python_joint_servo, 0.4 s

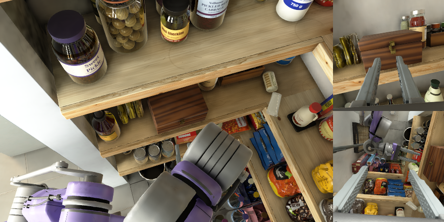R joints -33 28 39 -4 84 33, 406 77 357, 0 0 -100, 0 100 0, 80. L joints -22 35 144 -91 103 -86, 443 226 66, 17 99 0, 99 -17 -4, 30. Torso joints 298. Camera 316 17 952, 12 37 -92, 95 -30 0
right.servo_j([-0.581, 0.492, 0.684, -0.068, 1.468, 0.584])
right.gripper.move(0.080)
left.servo_j([-0.390, 0.619, 2.514, -1.592, 1.795, -1.497])
left.gripper.move(0.030)
torso.move(0.298)

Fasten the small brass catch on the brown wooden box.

left.servo_j([-0.446, 0.600, 2.554, -1.601, 1.777, -1.500])
